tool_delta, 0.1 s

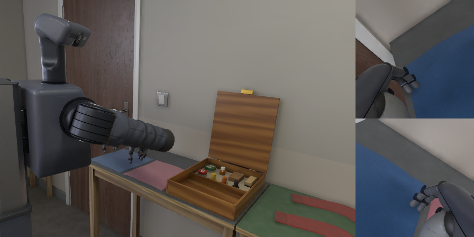R -194 530 1313, -11 99 8, 60 0 80, 54, tips 15 12 124, 24 81 125, 6 82 125, -10 40 66, -22 39 60. L -365 529 1441, 11 99 -8, -60 0 -80, 55, tips 15 -12 124, 24 -82 125, 6 -82 125, -10 -40 66, -22 -39 60. Base. Camera 564, 1 22 98, 100 -6 0

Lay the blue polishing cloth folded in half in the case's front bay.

R500500501500500500501t500500500i500500500m500499500r500500500l500500499 L500500501500500500501t500500500i500500500m500500500r500500500l501500500 B500500500
